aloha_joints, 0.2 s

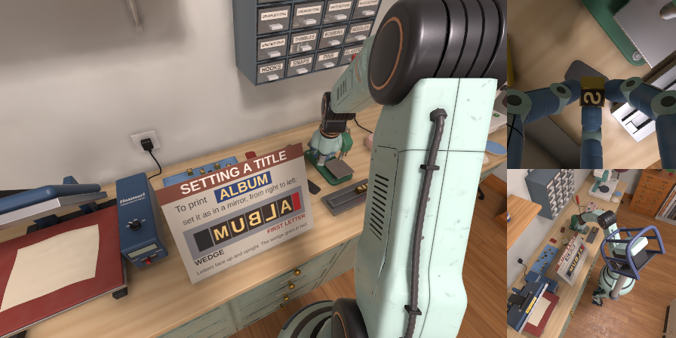R joints 30 26 107 -2 29 133, 457 -277 1004, 18 -17 -97, -93 -34 -11, 15, tips 0 -17 146, 16 11 146, -9 5 145. Torso joints 318. Base. Head -25 47. Camera 40 177 1570, 61 -29 -74, -42 -91 0
[0.519, 0.449, 1.874, -0.038, 0.513, 2.319, 0.11, 0.000, -0.017, 0.146, 0.016, 0.011, 0.146, -0.009, 0.005, 0.145, 0.318, 0.000, 0.000, 0.000, -0.438, 0.829]

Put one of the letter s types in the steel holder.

[0.612, 0.400, 1.992, -0.051, 0.441, 2.560, 0.00, 0.000, -0.009, 0.142, 0.005, 0.002, 0.140, -0.002, 0.001, 0.141, 0.318, 0.000, 0.000, 0.000, -0.438, 0.828]
